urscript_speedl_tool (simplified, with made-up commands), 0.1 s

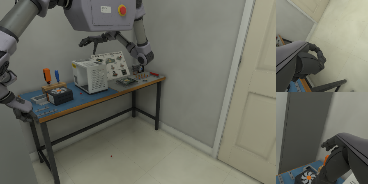R -367 189 1263, -50 79 -34, -86 -46 21, 96, tips 15 -12 123, 26 105 124, 5 106 125, -16 106 122, -40 102 103. L -574 475 738, -26 96 12, -90 -19 -40, 0, tips 33 -78 95, 26 -110 121, 5 -40 64, -11 -38 59, -27 -36 54. Base. Camera 1353, 0 38 92, 100 -1 0

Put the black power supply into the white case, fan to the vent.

right: speedl(in_tool([0.000, 0.000, 0.000, 0.00, 0.00, 0.00]), a=5)
right: rq_move(0)
right: set_thumb([0.000, 0.000, 0.000])
right: set_index([0.000, 0.000, 0.000])
right: set_middle([0.000, 0.000, 0.000])
right: set_ring([0.000, 0.000, 0.000])
right: set_little([0.000, 0.000, 0.000])
left: speedl(in_tool([0.000, 0.000, 0.000, 0.00, 0.00, 0.00]), a=5)
left: rq_move(255)
left: set_thumb([0.000, 0.000, 0.000])
left: set_index([0.000, 0.000, 0.000])
left: set_middle([0.000, 0.000, 0.000])
left: set_ring([0.000, 0.000, 0.000])
left: set_little([0.000, 0.000, 0.000])
set_base([-0.075, 0.071, 0.33])
